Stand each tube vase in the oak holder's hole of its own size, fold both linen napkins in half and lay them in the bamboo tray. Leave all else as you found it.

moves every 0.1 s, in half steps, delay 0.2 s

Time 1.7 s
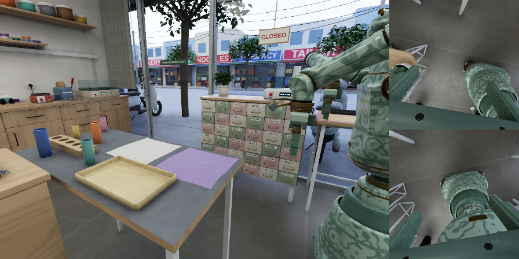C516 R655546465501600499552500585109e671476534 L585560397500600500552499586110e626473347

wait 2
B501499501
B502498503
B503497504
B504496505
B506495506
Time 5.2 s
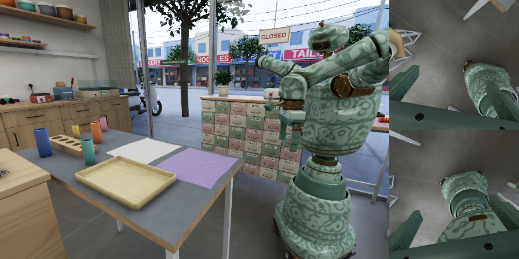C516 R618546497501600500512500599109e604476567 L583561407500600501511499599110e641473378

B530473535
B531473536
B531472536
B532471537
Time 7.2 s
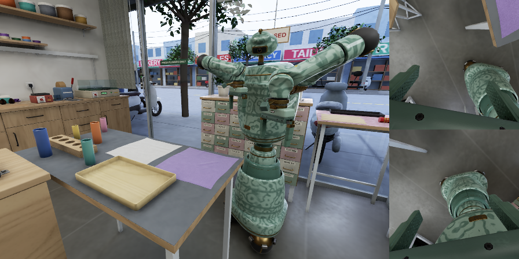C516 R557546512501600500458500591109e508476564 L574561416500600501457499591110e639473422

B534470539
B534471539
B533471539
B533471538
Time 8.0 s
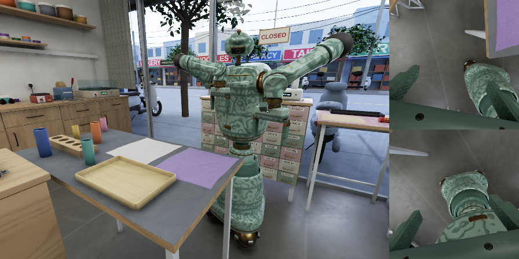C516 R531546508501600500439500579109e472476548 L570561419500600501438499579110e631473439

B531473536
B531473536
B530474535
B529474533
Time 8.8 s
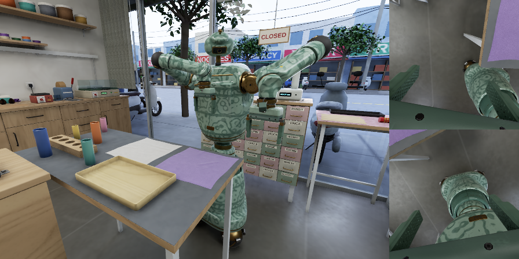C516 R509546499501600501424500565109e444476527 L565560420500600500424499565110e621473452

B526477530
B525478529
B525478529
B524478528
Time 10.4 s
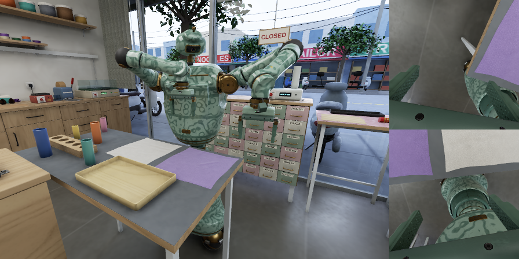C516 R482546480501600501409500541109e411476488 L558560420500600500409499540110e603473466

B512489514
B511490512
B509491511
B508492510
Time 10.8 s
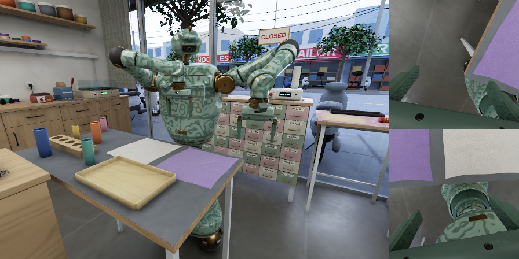C516 R479546477501600501407500537109e408476481 L558561420499600500407499537110e600473468

B508493509
B507494508
B505495507
B504496505
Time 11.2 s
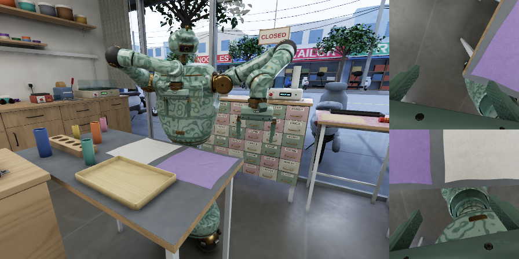C516 R477546474501600501406500534109e406476477 L557561419500600500406499534110e598473469

B503497504
B502498503
hold
hold
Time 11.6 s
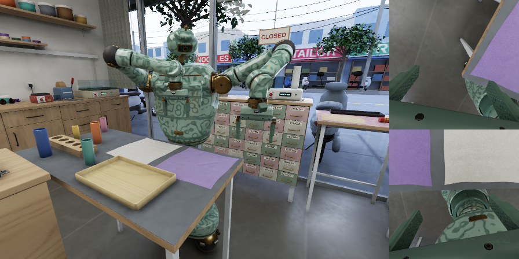C516 R476546474501600501406500533109e405476475 L557561419500600500406499533110e597473470

hold
hold
R500500500502502497500
R500500500504508493500e489502503
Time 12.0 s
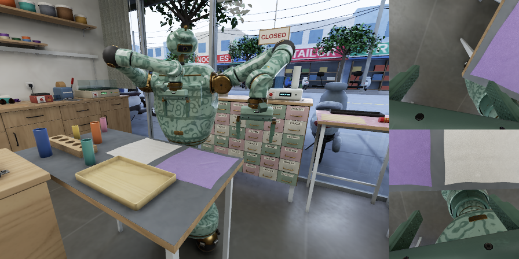C516 R476546474501600501406500533109e405476475 L557561420500600500406499533110e597473470

R499500497509512489500
R499500497512518484500e470506507
R502500494516524479500e460512508
R503498492519530474500e456516510
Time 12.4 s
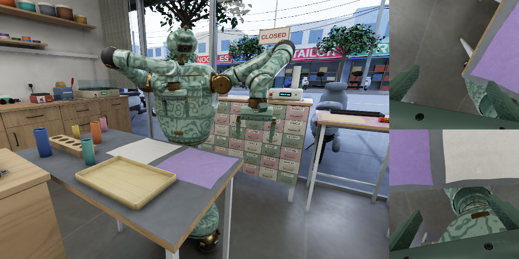C516 R476547473509599506409505541109e401478476 L557561420499600500406499533110e597473470

R504494490522536469500e444520514
R505488484525544464500e441522519
R507482481530550460500e434526522
R510474476535558456500e437532524
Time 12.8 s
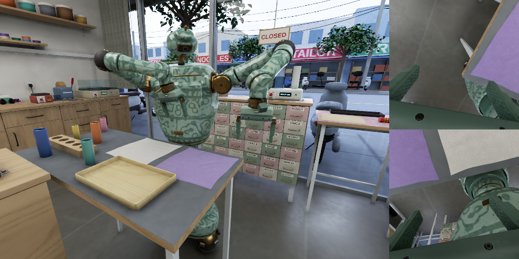C516 R477545470532593516425515564109e390481479 L557560419499600500406499533110e598473470

R514462471539562456500e440524528
R518452471545566455500e447524528
R521440471550570454500e454522528
R522430469557570455500e460518527
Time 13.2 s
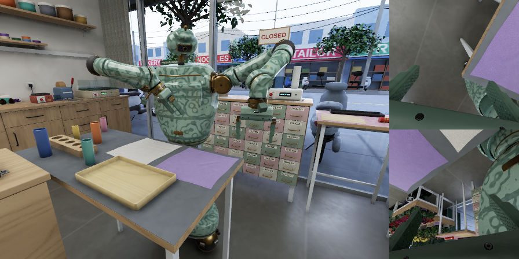C516 R480538464567572518465510593109e378487484 L557561420499600500406499533110e597473470

R521422466564568455500e469512523
R521418463571566455500e473510521
R516416460578566455500e479506518
R509418456585564454500e480508516
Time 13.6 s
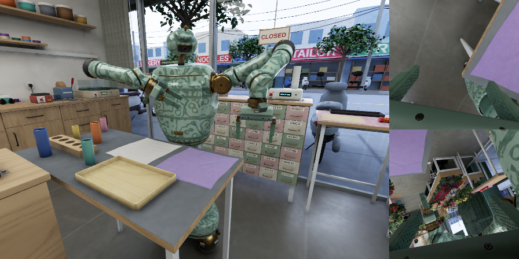C516 R484522457591542504510469595109e371489489 L557560419500600500406499533110e598473470

R500426451590564455500e484508514
R489438446594562455500e483504515
R475456442597562455500
R461472438600562454500
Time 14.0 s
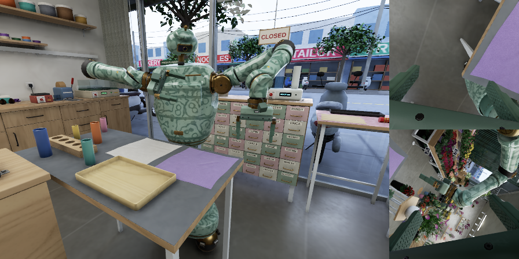C516 R484507446596517478526415546109e367489492 L557561420500600500406499533110e598473470

R450490438601564455500
R439506440599564459500e486496519
R425522446596568461500e484498521
R413538455593570464500e483500523
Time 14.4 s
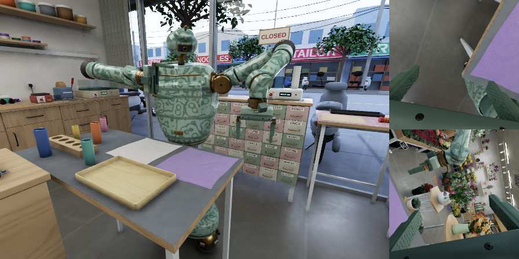C516 R473505433584515448499405470109e364490496 L557561419500600500406499533110e598473470

R400548468587572470500e479492529
R392554484583572474500e481488530
R387556502578574478500e481488533
R387556518573572485500e483488534 Le498496499
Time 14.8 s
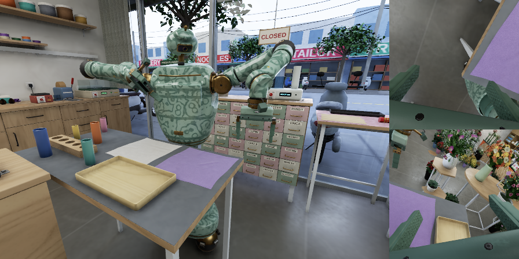C516 R454514426558540429453445431109e360489502 L557561419499600500406499533110e598473470

R389554537569570489500e483490534
R395552554565566491500e485490535
R404540567561560493500e485486538
R415532579557556496500e489490533
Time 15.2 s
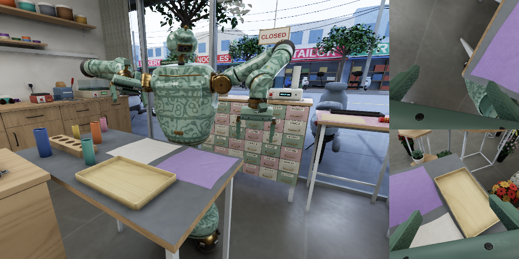C516 R431526433529570435417484446109e356487510 L557561419499600500406499533110e597473470

R426524583552550500500e491490530
R435518584549544500500e491492530
R445512584546538503500e490496527
R454506580540532504500e491496525
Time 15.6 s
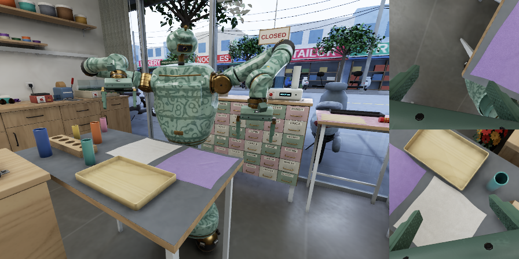C516 R415532450511591459403502477109e353486518 L557560420499600500406499533110e597473470

R460500574536528504500e496494521
R467496567531522503500e494498520
R474494559527518503500e497498517
R479494553524514503500e497494517
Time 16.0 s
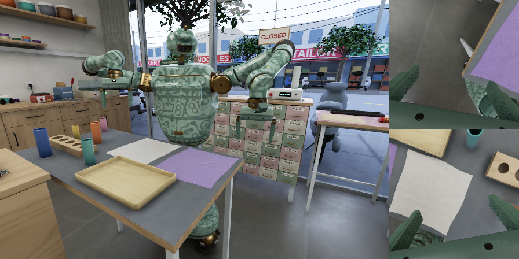C516 R407532465504598482400503498109e351486523 L557561420499600500406499533110e597473470

R481494545519512503500e499496513
R485492535515510502500e499500509
R488494526512506503500e497504505
R494494517508504503500e501496503
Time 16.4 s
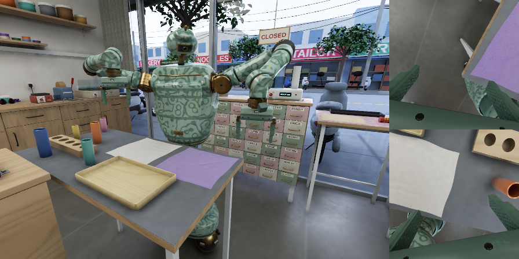C516 R402531475501600496400501507109e350486527 L557561420499600500406499533110e597473470

R496496510504502500500e500496504
R498498506e501498503
Re500502500
hold
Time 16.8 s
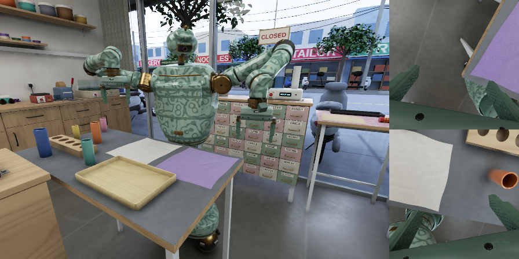C516 R401531477500600500400500509109e350485528 L557561420499600500406499533110e597473470

hold
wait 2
L502498504499498502500
L503498507501496503500e511510509
L504498509501494506500e518518513
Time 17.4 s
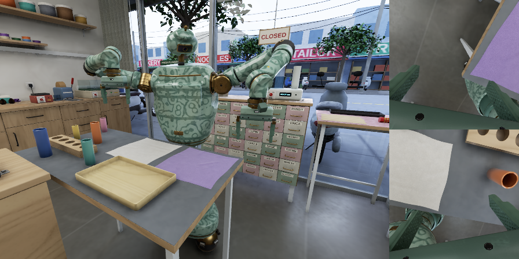C516 R401531477500600500400500509109e350486527 L557561420499600500405499532110e598473470

L505500510503494507500e521522516
L503502514504492509500e523526519
L500504519503492511500e527534524
L493504519503492514500e528542523
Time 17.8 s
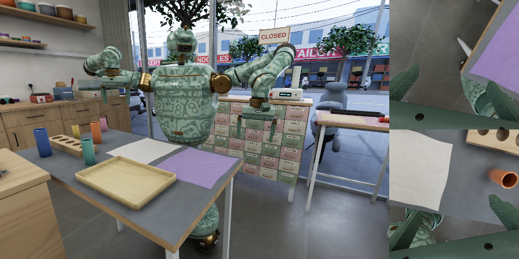C516 R401531477500600500400500509109e350485528 L558561422494600502404494528110e602477473

L486504519505494515500e528548520
L477506521505496518500e525556516
L467508522507498519500e521564508
L456508522507502519500e516568501
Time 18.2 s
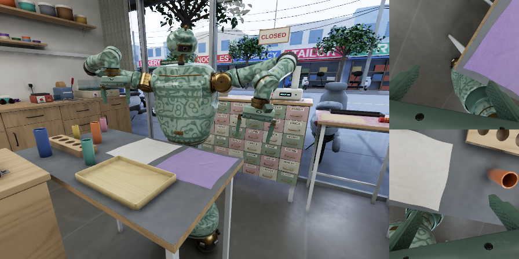C516 R401531477500600500400500509109e350485528 L554562426483598504404482523110e607487478

L445506520507508519500e511568493
L436500519506512520500e503572483
L429496519505516518500e495566471
L423490518505522515500
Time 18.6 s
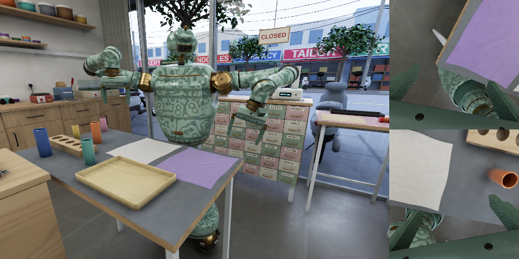C516 R401531477500600500400500509109e350485528 L543563430470595510409468527110e610501477

L421486516503526511500e478554448
L419480515499528509500e470542443
L424474516497530505500e465528440
L430472517494532501500e460514437
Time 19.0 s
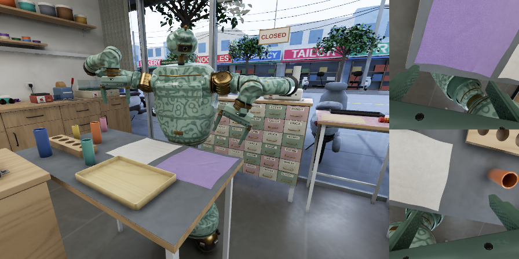C516 R401531477500600500400500509109e350485527 L527560433465592517418460542110e605512467

L437470517490534496500e455498436
L445468515488534493500e451486439
L455468512488530490500e452476444
L464470513484528488500e455470451
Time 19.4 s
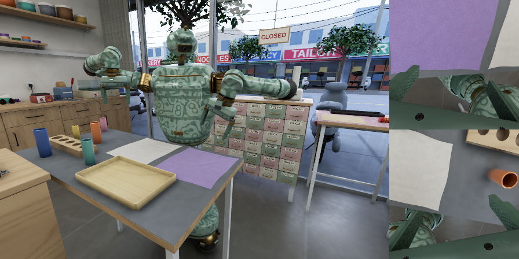C516 R401531477500600500400500509109e350485527 L514554436472594520430466562110e596513454

L471472508484526485500e458462457
L478472505484524485500e459456464
L486474503485520483500e462454471
L492478502485516483500e467458477
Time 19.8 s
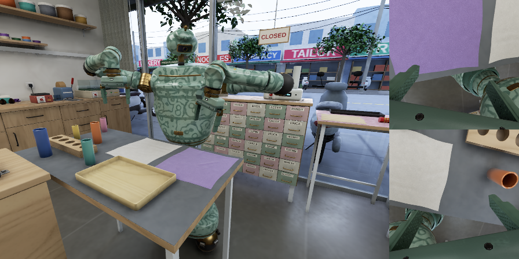C516 R401531477500600500400500509109e350485527 L508548438485598513440481578110e587505444

L494480498485514486500e468462483
L497484498489512488500e479466489
L498486499491508492500e483472494
L500490500493506493500
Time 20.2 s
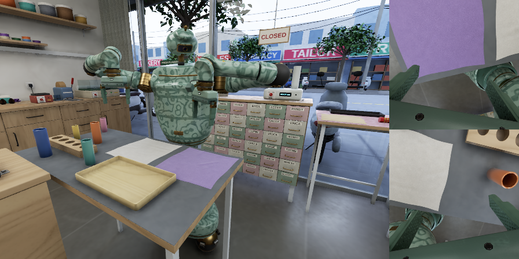C516 R401531477500600500400500509109e350485527 L506544438497600503448495585110e581497440

hold
hold
hold
R490502505
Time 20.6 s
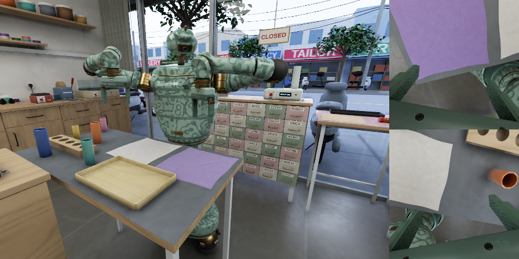C516 R401531477500600500400500509109e350485527 L506543438500600500450500587110e579495440

R473508509500500500492
R447516516
R424520523502500501489
R408524530
R400528531500500500493
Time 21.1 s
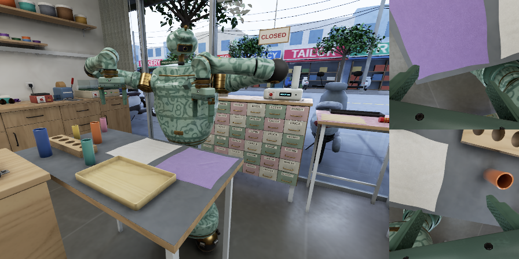C516 R394533479501600500400501509094e347491536 L506543438500600500450500587110e579495440

R397528532
R395528531501500503493
R395528531
R394528533501502503493
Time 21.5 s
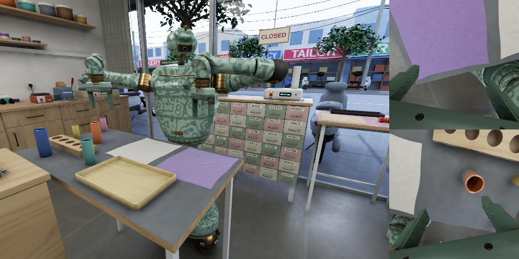C516 R373539486501600500400501509080e345501552 L506543438500600500450500587110e579495440

R394528533
R394528530500500500493
R394528530
R395530531501500503494
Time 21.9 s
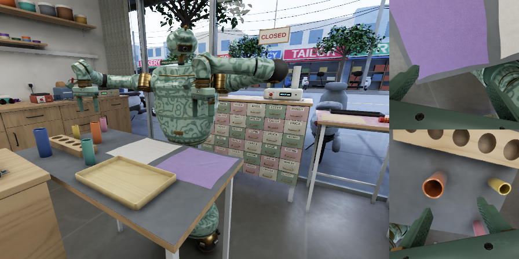C516 R349545493501600500400501510066e347506563 L506543438500600500450500587110e579495440

R403528531
R413524526
R434516518
R458510511
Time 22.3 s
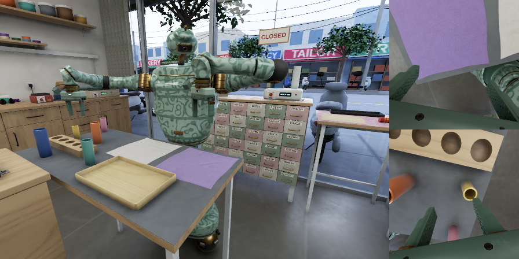C516 R330551498500600500400500510060e348508567 L506543438500600500450500587110e579495440

R480504506
R493500503500500500497
hold
hold
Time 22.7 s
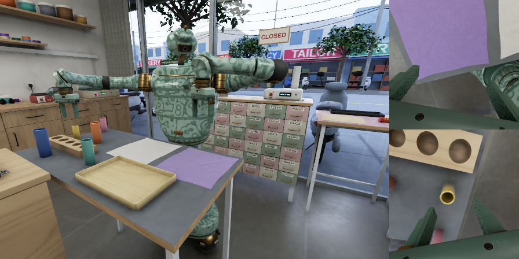C516 R323553500500600500400500510057e348508568 L506543438500600500450500586110e579495440

hold
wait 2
R506510499
R509524496
R515546495
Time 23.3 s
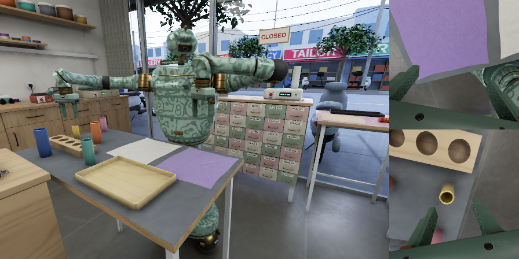C516 R323553500500600500400500510057e348508567 L506543438500600500450500587110e579495440

R518564495
R515572498
R507568500
R502552501
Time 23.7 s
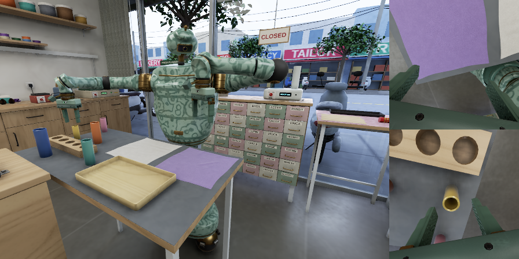C516 R326564499500600500400500510057e348509568 L506543438500600500450500587110e579495440

R502534501
R500516500
hold
hold
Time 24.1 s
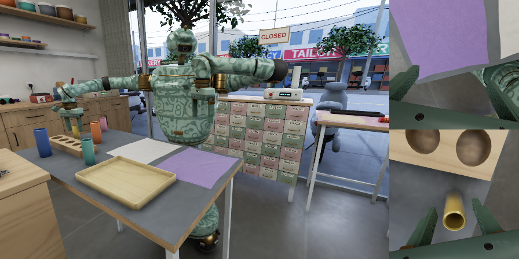C516 R326574499500600500400500510057e348510567 L506543438500600500450500587110e579495440

R501498503500500500460
R501498503500500500460
R502498501500500500460
R500500500500500500470
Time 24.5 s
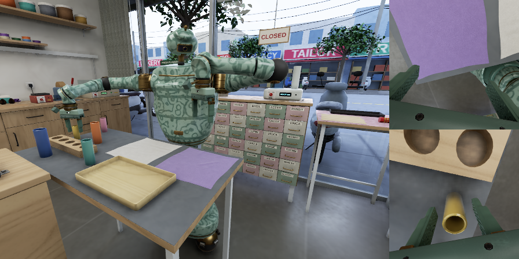C516 R326574499500600500400500510039e348510567 L506543438500600500450500586110e579495440

R500498500
R500488500
R501472498
R506446494
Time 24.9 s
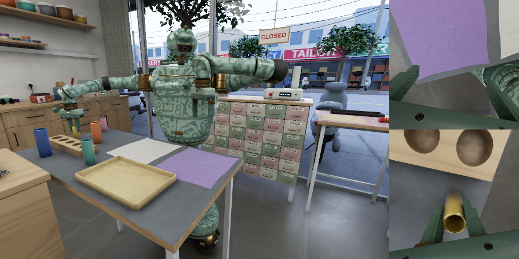C516 R326573499500600500400500510030e348510567 L506543438500600500450500586110e579495440

R512426484
R530430460
R549448437
R562472421
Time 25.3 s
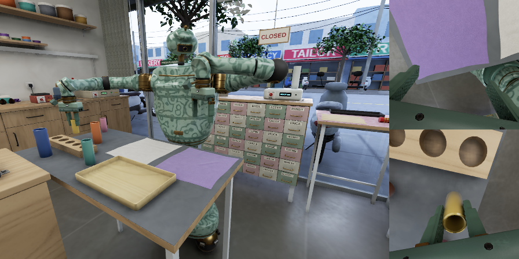C516 R329561495500600500400500510030e347508565 L506543438500600500450500586110e579495440

R565490416499500502500
R566500414e492472422 Le501500498
R568500415e496468417
R566496414e501470416
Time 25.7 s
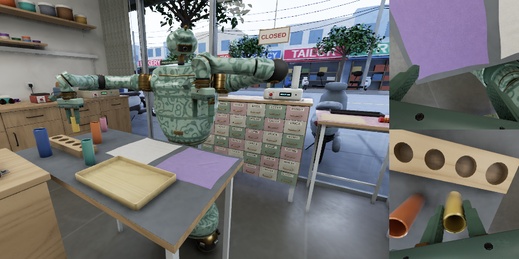C516 R342558478499600501400499510030e345505550 L506543438500600500450500587110e579495440

R568500415
R566498414
R567500417
R562500421
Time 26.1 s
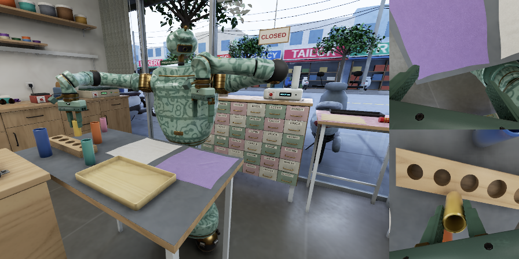C516 R356557460499600501400499510030e346499531 L506543437500600500450500587110e579495440

R554500430
R537508452
R519514477
R506512494
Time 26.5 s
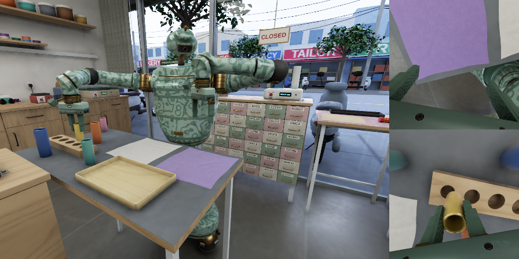C516 R368558446500600501400500510030e351498516 L506543437500600500450500587110e579495440

hold
hold
hold
hold
hold
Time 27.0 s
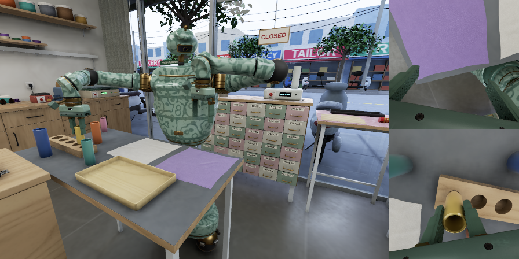C516 R368560445500600500400500510030e351499515 L506543438500600500450500586110e579495440

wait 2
R501506506500500500504
R504514509
R504524509
R503530507
R502532504
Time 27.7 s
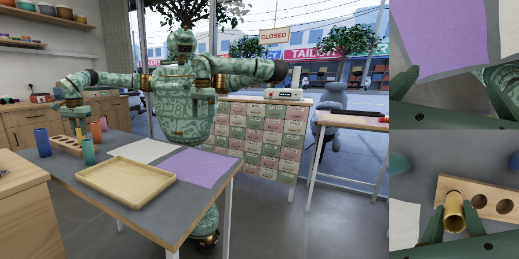C516 R369563446500600500400500510030e350500516 L506543438500600500450500587110e579495440

R502530501
R502526501
R501522503
R499512502
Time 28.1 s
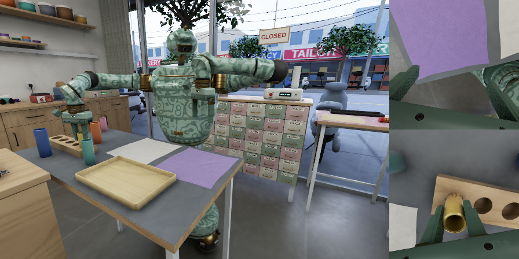C516 R369569446500600500400500510030e350503515 L506543438500600500450500586110e579495440

hold
R500500500
hold
R500502500500500500512
hold
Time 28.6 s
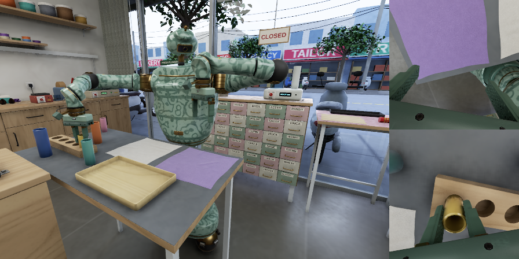C516 R369571447500600500400500510030e350504515 L506543438500600500450500587110e579495440

hold
hold
R502496501
R502484501
R499468502
